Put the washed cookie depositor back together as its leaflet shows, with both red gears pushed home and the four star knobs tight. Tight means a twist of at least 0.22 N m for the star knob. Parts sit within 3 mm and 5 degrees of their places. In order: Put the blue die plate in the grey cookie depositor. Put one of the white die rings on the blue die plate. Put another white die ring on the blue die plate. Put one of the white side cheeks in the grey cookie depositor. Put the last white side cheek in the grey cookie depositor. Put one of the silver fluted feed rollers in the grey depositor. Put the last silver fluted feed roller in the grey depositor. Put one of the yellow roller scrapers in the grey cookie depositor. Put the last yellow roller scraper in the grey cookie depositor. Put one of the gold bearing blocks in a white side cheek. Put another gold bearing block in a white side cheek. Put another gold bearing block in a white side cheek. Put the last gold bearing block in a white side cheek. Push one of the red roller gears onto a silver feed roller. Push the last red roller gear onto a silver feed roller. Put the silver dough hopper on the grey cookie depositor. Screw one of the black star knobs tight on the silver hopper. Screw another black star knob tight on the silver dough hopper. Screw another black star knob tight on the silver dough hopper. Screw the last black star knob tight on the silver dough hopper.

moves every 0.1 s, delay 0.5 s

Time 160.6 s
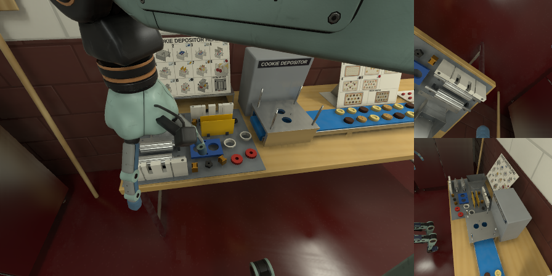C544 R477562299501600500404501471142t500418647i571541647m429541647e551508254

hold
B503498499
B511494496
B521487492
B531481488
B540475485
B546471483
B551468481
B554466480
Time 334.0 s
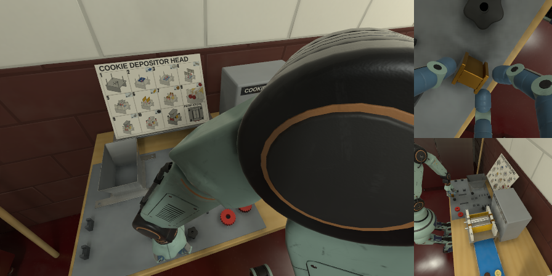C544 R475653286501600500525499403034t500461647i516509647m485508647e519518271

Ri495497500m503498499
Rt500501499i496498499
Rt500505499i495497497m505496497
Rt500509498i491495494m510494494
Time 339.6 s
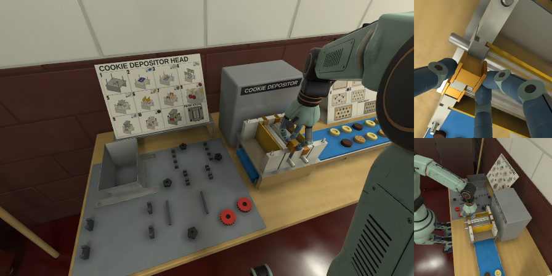C544 R571607356502600498472503596018t500462647i507503646m495503647e550515278

hold
hold
R500505500
R500509500
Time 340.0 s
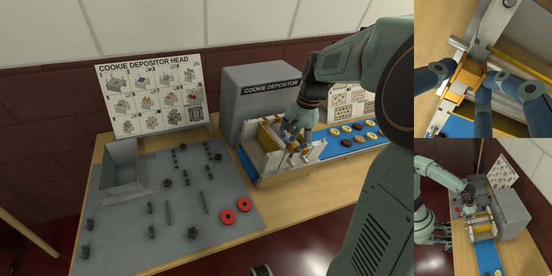C544 R571609356502600498472503596018t500462647i507503646m495503647e550515278

R500511500
R500511500
R500509500
R500505500
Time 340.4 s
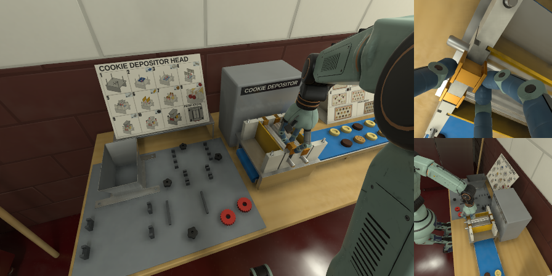C544 R571610356502600498472503596018t500462647i507503646m495503647e550515278

R500502500
hold
hold
R500500500t500493500i502502500m497501500
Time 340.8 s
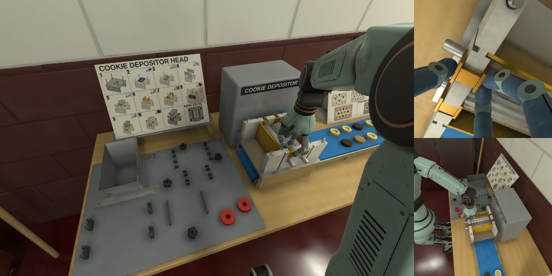C544 R571615356502600498472503596018t500462647i506503646m495503647e551516280

hold
Rt500492500
Rt500494500m498501500
Rt500498500
hold
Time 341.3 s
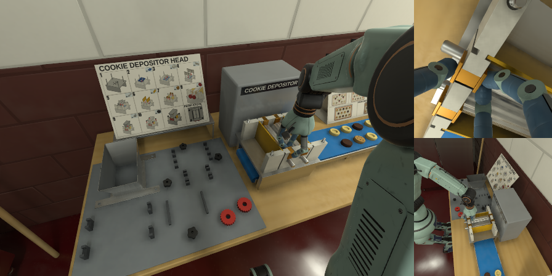C544 R571616356502600498472503596018t500462647i507503646m495503647e551516281

Rt500502500
hold
hold
hold
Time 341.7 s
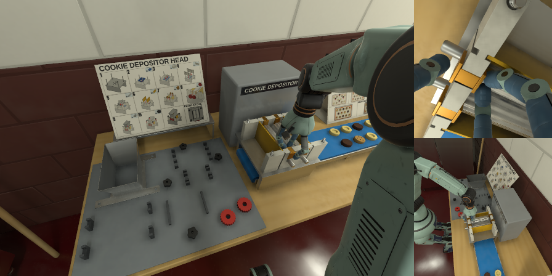C544 R571616356502600498472503596028t500453647i508505646m492505647e551516281

R499491501t500505500i526515500m474515500
R499481502500501500500t500502500i529516500m471517500
R498479499500503500500i525514500
R496483495500504501500m488507499
R493481489500504501500
R490478483500504500500
R489479481500503500500
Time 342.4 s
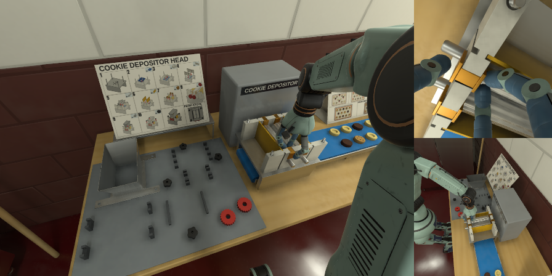C544 R571615356502600498472503596032t500456647i512507647m487507647e551516280

R491483484500502500500
R495491492
hold
R500500500
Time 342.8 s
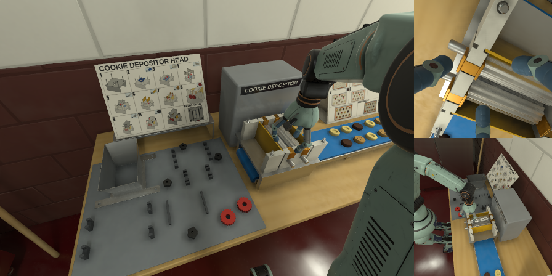C544 R569606354501600498477502597069t500457647i536521647m463521647e549514275

hold
hold
B499504500
B497511500
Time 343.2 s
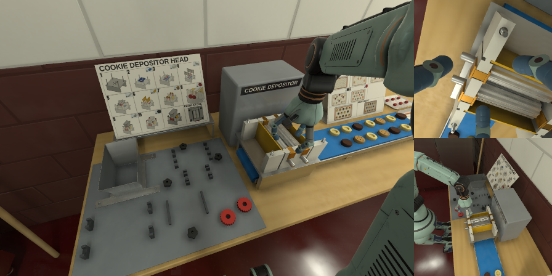C544 R565599348501600498480502598069t500457647i537521647m463521646e547511267

B495518500
B494524500
B492529500
B491531500
B491532500
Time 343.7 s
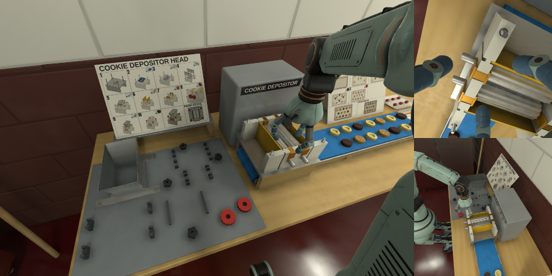C544 R565599347501600498480502598069t500457647i537521647m463521646e547511267

B492532500
B492529500
B493524500
B495519500
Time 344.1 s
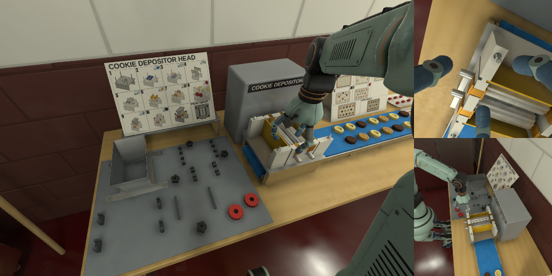C544 R565599347501600498480502598069t500457647i537521647m463521646e547511267

B497512500
hold
hold
hold
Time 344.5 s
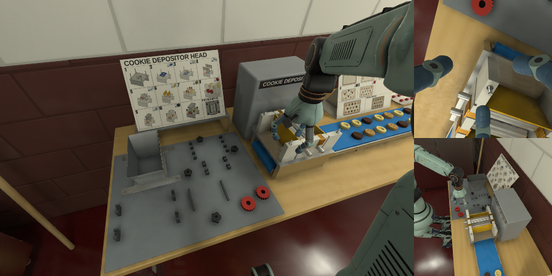C544 R565598347501600498480502598069t500457647i537521647m463521646e548511267

R498514497500501500500 B500501500
R495530492500502500500
R494543489500503500500
R495551488501505500500
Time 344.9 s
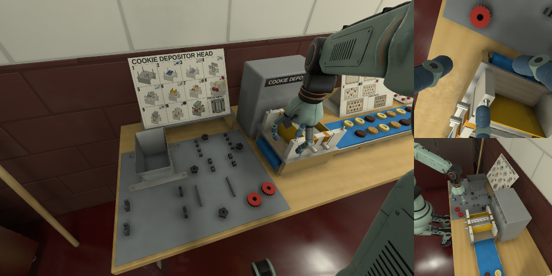C544 R566598347501600498480502598069t500457647i537521647m463521646e548511267

R495558488501507501500
R494558488501508501500
R495554490501507501500
R496549492501505500500
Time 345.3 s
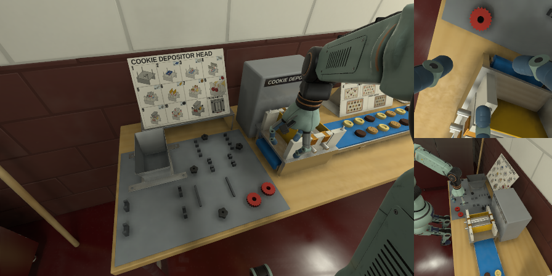C544 R565605346501600498482502598069t500457647i537521647m463521646e547511268

R498541495500503500500
R499533498
R500525499
R500517499
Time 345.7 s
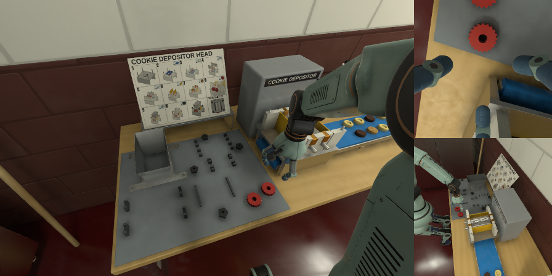C544 R562629341500600498491502600069t500457647i537521647m463521646e548513274

R500509500
hold
hold
hold
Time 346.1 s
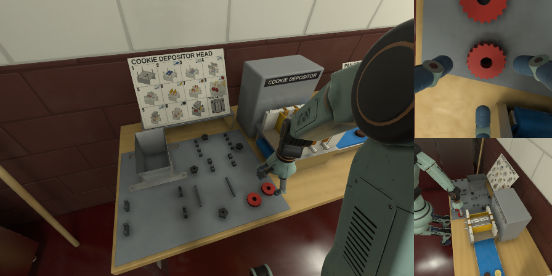C544 R561647338500600498496502600069t500457647i537521647m463521646e549518284

hold
hold
hold
hold
